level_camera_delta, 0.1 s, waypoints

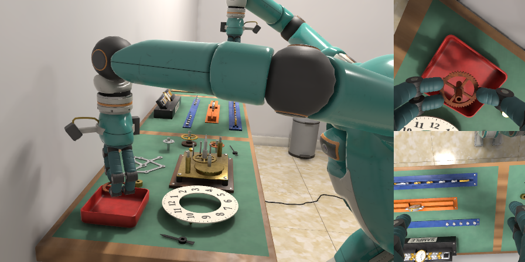R 124 143 1235, 0 100 0, -8 0 -100, 126, tips 0 -75 146, 12 74 147, -12 74 147. L -132 306 612, 0 100 0, -43 0 90, 37, tips 0 28 129, 12 -26 130, -12 -26 130. Base. Camera 355, 1 30 96, 100 -5 0

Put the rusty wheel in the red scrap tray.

R499500500 L501527501500500500486t500496499i500503499m500502500 B501501500
